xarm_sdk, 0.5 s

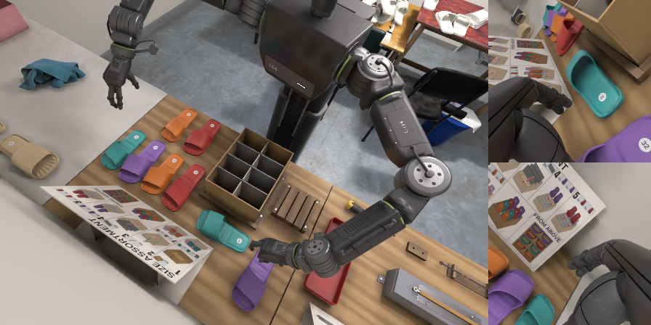R 521 -319 1088, 0 0 -100, 95 32 0, 81, tips 13 -8 104, 20 86 105, 5 87 105, -8 33 56, -18 33 50. L 550 302 917, 16 2 -99, -20 98 -1, 81, tips 12 8 104, 20 -86 105, 6 -87 105, -8 -34 56, -18 -33 49. Base. Camera 759 282 1690, -44 -26 -86, -65 75 11
right.set_servo_cartesian([521.2, -318.7, 1087.7, -180.0, -0.1, 108.4])
right.set_gripper_position(850)
right.move_thumb(12.8, -7.6, 104.1)
right.move_index(19.9, 86.4, 105.2)
right.move_middle(5.2, 87.1, 105.3)
right.move_ring(-8.4, 33.4, 55.6)
right.move_little(-18.3, 33.3, 50.2)
left.set_servo_cartesian([549.5, 301.8, 917.4, -179.3, 9.4, -168.4])
left.set_gripper_position(850)
left.move_thumb(12.3, 8.0, 103.9)
left.move_index(19.6, -86.2, 105.3)
left.move_middle(5.6, -86.6, 105.2)
left.move_ring(-8.4, -33.7, 55.6)
left.move_little(-18.3, -32.8, 49.5)
base.move(0.0, 0.0, 0.0)

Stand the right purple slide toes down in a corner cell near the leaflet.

right.set_servo_cartesian([521.2, -318.9, 1087.6, -179.9, -0.2, 108.4])
right.move_thumb(12.8, -7.8, 104.6)
right.move_index(19.9, 86.1, 105.3)
right.move_middle(5.2, 87.2, 105.3)
right.move_ring(-8.4, 33.4, 55.7)
right.move_little(-18.1, 33.4, 50.2)
left.set_servo_cartesian([550.5, 310.4, 889.3, -179.9, 9.9, -170.6])
left.move_thumb(12.3, 8.2, 104.6)
left.move_index(19.5, -85.6, 105.4)
left.move_middle(4.8, -86.2, 105.2)
left.move_ring(-8.5, -33.8, 55.1)
left.move_little(-17.9, -32.8, 48.9)
base.move(0.1, 0.0, 0.0)
